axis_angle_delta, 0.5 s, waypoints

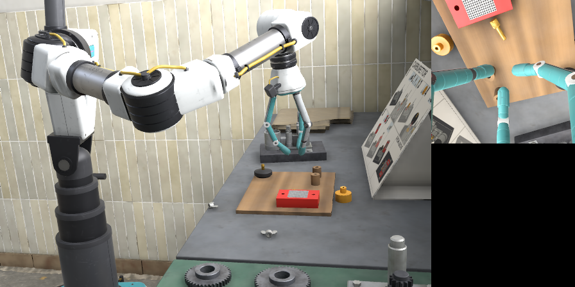R 625 -184 111, 10 9 -99, -53 85 2, 26, tips 0 -20 200, 17 10 200, -16 10 199. Base. Camera 556 -1408 468, -10 96 -26, 99 8 -7

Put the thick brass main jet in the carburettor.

position: -0.4 -3.2 -6.3; rotation: -0.66 0.75 -0.06 8.1; gripper: 2.6; thumb: 0.0 0.0 0.0; index: 0.0 0.0 0.0; middle: 0.0 0.1 0.0
base: 0.0 0.0 0.0
